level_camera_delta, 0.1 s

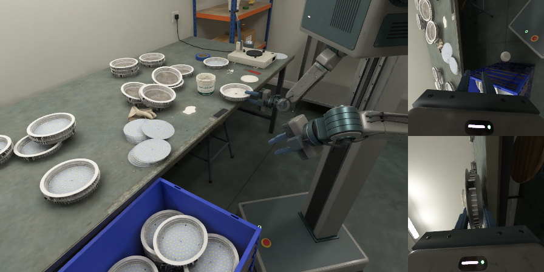R 231 632 1227, -83 3 55, 2 100 -2, 32. L 214 471 588, -51 71 49, 51 71 -49, 26. Camera 1412, 0 59 81, 100 1 0

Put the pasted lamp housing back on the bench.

R500512504501500501488 L500500500500500500500
